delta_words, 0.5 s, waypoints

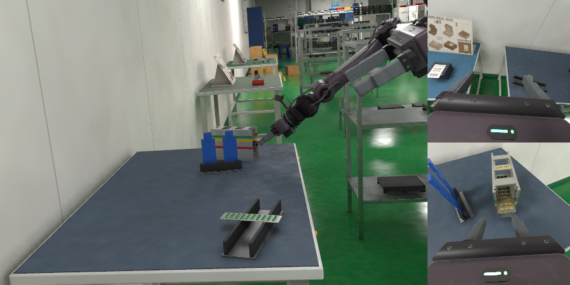R 155 418 1766, -71 61 36, 45 -1 89, 58. L 225 101 790, -86 49 16, 15 -6 99, 110. Base. Camera 502, -2 23 97, 100 8 0

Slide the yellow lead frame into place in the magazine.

R left 47 away 12 tipleft 1 L right 0 B500500500
